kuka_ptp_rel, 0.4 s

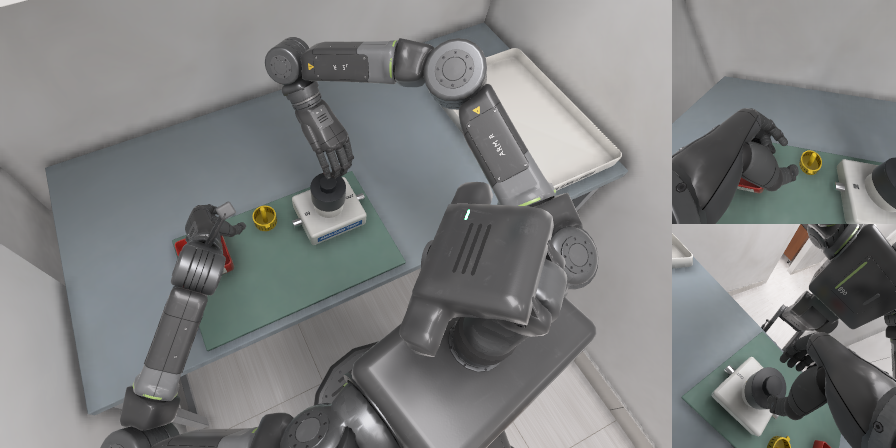R joints 115 12 -126 60 -33 109 36, 466 -131 1076, 0 -1 -100, -100 -2 0, 54, tips 15 13 124, 21 81 125, 4 81 125, -12 82 122, -27 84 110. L joints 49 47 -43 122 45 -70 86, 490 116 1038, 15 -63 -77, -97 -23 0, 19, tips 15 -23 124, 16 -70 125, 6 -43 75, -10 -40 66, -22 -39 60. Torso joints 322. Base. Camera 3 218 1825, 38 -30 -88, -62 -79 0

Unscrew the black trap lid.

R: PTP_REL {A1 -0.87, A2 7.89, A3 0.27, A4 9.16, A5 6.69, A6 -19.90, A7 26.92}
R: GRIP(53.2)
L: PTP_REL {A1 -0.25, A2 0.01, A3 -0.08, A4 -0.08, A5 -0.16, A6 0.23, A7 -0.03}
L: GRIP(18.9)
SET_torso({t1 1.4})
